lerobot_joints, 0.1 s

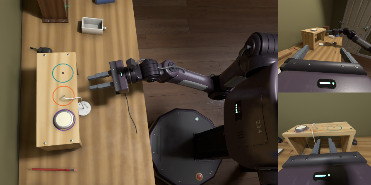R joints -2 -6 -1 117 -15 -36 1, 611 -125 166, 95 25 -17, 26 -97 -1, 26. L joints -26 47 36 114 -60 40 -139, 428 271 192, 47 -88 -7, -88 -47 2, 110. Torso joints 682. Camera 574 163 988, -15 -31 -94, -99 -3 17
{"right_j1.pos": -1.8, "right_j2.pos": -6.5, "right_j3.pos": -1.5, "right_j4.pos": 117.3, "right_j5.pos": -15.2, "right_j6.pos": -35.9, "right_j7.pos": 0.7, "right_grip.pos": 23, "left_j1.pos": -25.7, "left_j2.pos": 47.4, "left_j3.pos": 35.6, "left_j4.pos": 114.4, "left_j5.pos": -60.0, "left_j6.pos": 40.1, "left_j7.pos": -139.2, "left_grip.pos": 100, "t1.pos": 681.5}

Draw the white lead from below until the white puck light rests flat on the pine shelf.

{"right_j1.pos": -1.5, "right_j2.pos": -5.7, "right_j3.pos": -0.1, "right_j4.pos": 110.4, "right_j5.pos": -17.9, "right_j6.pos": -22.7, "right_j7.pos": 0.7, "right_grip.pos": 23, "left_j1.pos": -25.7, "left_j2.pos": 47.5, "left_j3.pos": 35.5, "left_j4.pos": 114.3, "left_j5.pos": -60.0, "left_j6.pos": 40.1, "left_j7.pos": -139.3, "left_grip.pos": 100, "t1.pos": 681.6}
